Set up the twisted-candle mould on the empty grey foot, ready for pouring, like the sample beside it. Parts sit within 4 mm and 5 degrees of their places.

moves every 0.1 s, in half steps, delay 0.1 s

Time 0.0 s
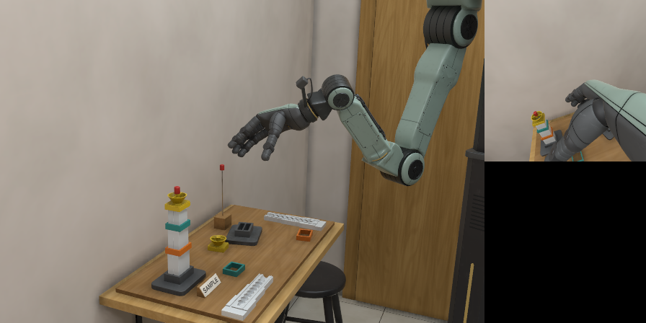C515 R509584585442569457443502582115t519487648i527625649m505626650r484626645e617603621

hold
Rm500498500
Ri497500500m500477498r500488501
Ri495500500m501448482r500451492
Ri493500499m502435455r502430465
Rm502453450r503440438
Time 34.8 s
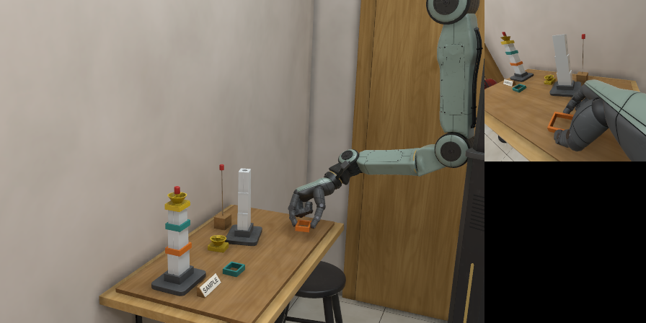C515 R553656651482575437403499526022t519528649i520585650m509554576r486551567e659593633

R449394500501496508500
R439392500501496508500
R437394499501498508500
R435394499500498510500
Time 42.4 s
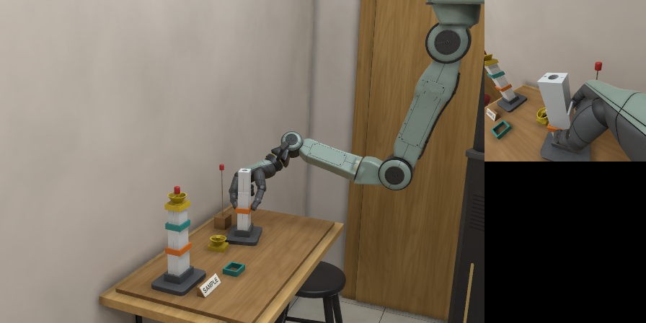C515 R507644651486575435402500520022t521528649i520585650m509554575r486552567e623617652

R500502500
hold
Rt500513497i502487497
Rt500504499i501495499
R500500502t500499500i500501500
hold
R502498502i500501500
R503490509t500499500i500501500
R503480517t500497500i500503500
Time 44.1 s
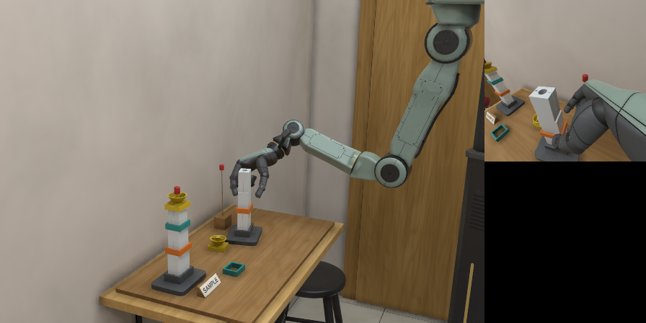C515 R508636658487575435402500520034t519519649i520593650m508553589r486549579e621616655

R502500502t500501500
R513502506500502500500
R531502509500506500500
R558506506500512498500
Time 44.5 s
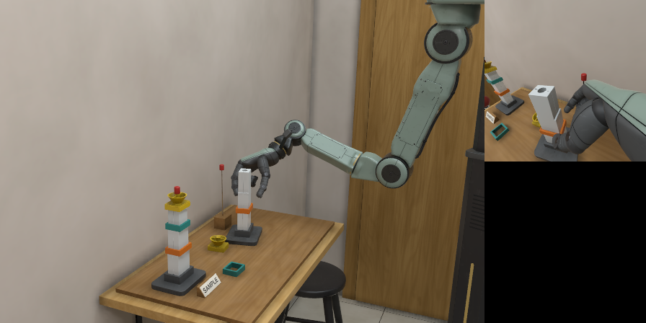C515 R510636659486575436402500522034t520520649i520593650m508553590r487548580e622616655

R580510493500516498500
R578514457500516500500
R560518419502516502500
R529520399502512502500
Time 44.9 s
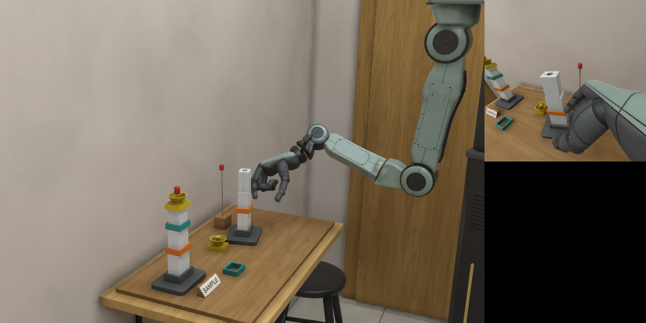C515 R525639653478576438406500533034t520520649i520593650m508553590r487548580e639620646

R502520393500508502500
R481522395500508502500
R470522400500508502500
R458524402500506502500
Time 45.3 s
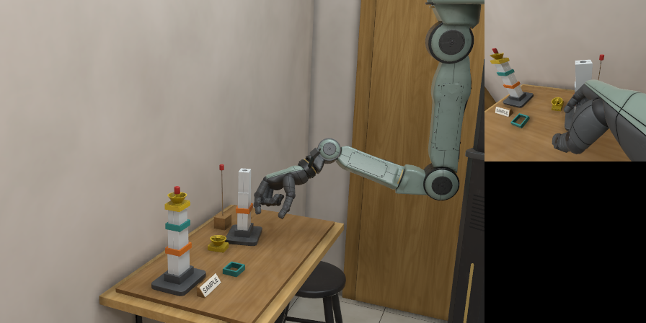C515 R524644628472576441409498541033t520520649i520593650m508553590r487548580e653620640

R443528405498504500500
R434534410498504498500
R431536417498506498500
R441540429
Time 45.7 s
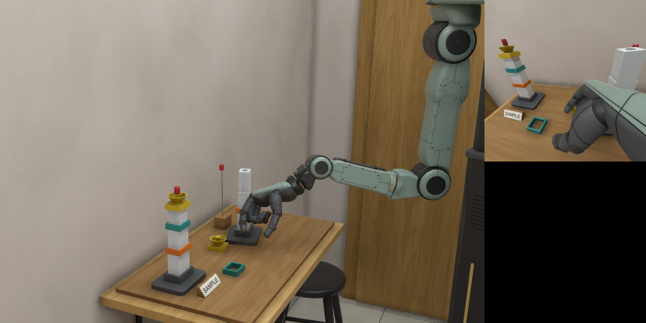C515 R512650610471576442410499544033t520520649i520593650m508553590r487548580e645620641

R457542444498502500500
R474536463
R485526479
R491514490
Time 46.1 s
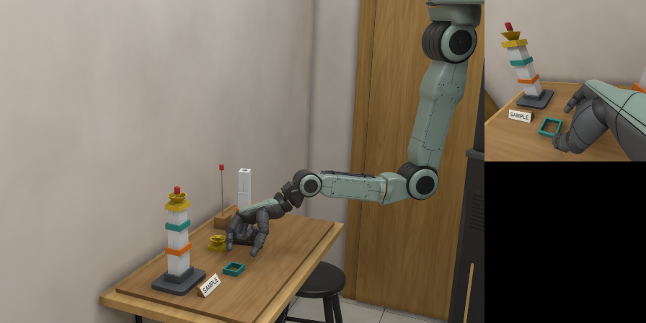C515 R504658599471576441411500545033t520520649i520593650m508553590r487548580e635619638

R496504497
hold
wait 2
R489518482
R480534464t500502500i500499500
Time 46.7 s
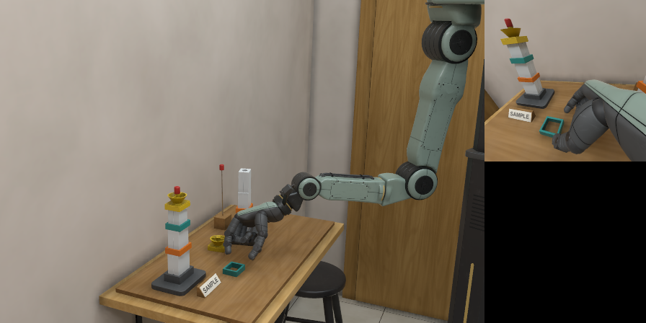C515 R504659598470575441411500545033t520520649i520593650m508553590r487548580e634619638

R480534464t500505500i500495500
R486524475t500508500i500492500
R496512487t500510500i500489500
Rt500500499i500499500
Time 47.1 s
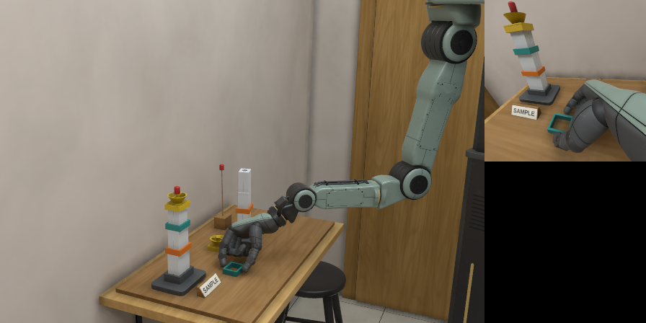C515 R500666591471576441411500545027t520524649i520589650m508553590r487548580e628618636

R500500500t500505499i501495499m500500499r500500499
Rt500511497i501489497m500499496r500500496
Rt501517497i502484497
Rt501517497i502485497m500500496r500500496
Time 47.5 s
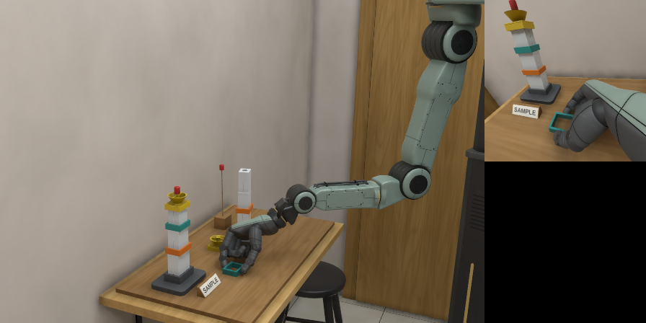C515 R500666591471575441411500545023t520527648i520585650m508553588r487548578e628618636

Rt501517497i502484497m500500496r500500497
Rt501517496i502483496m500500496r500500497
Rt500511498i501488498m500500496r500501497
Rt500507499i501493499m500500496r500501497
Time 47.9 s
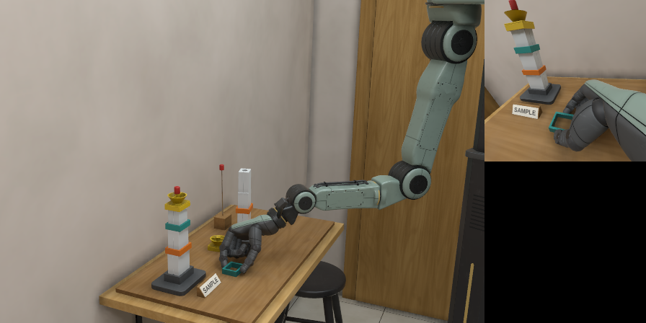C515 R500666591471575441411500545021t520528648i520585650m508552583r487548574e628618636

Rm500500496r500501497
Rm500500496r500501497
R500498500m500501497r500501497
R500486500
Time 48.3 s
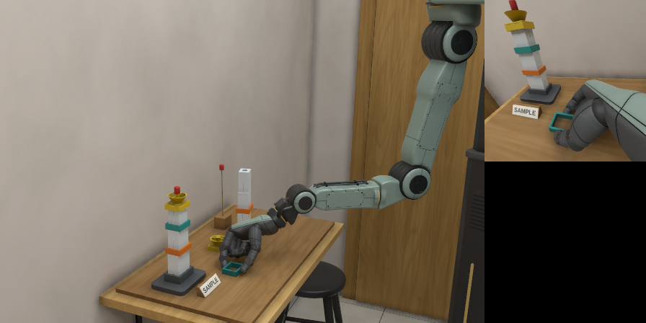C515 R500666591470575441411500545022t520528649i520585650m508552578r486550570e628618636

R500466502m500502499r500502498
R502436513504496501500
R504410527506494503500
R507398544507492505500i501491498
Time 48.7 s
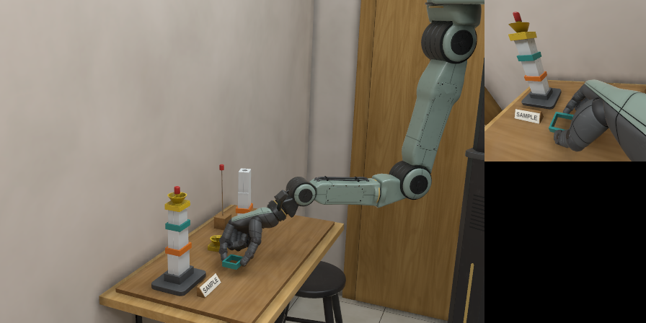C515 R500659592471576442410499544023t520528649i520585650m508554576r486552567e629618636

R508396558511490506500t501510498i501489498
R511396569511488504500t501512498i501488498
R512398575510488504500t502514497i502487497
R511406581510488504500t502516497i502485497
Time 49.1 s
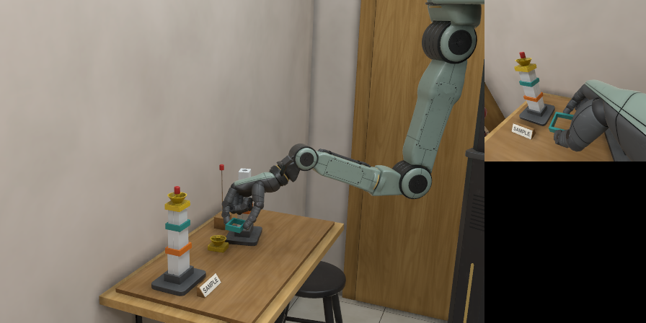C515 R502633606472579446407492537023t520528649i520585650m508554576r486552567e629618639

R512410587511488504500t502518496i503483496
R513414591510488504500
R514420596510488504500
R515424600510486504500
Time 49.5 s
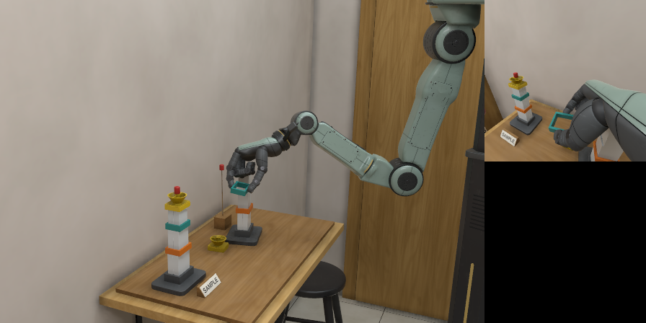C515 R504616623473582449405487529022t520528649i520585650m508554576r486552567e624618642

R515436600510486504500
R514468588508488503500
R509500566506490501500
R506520538504494501500
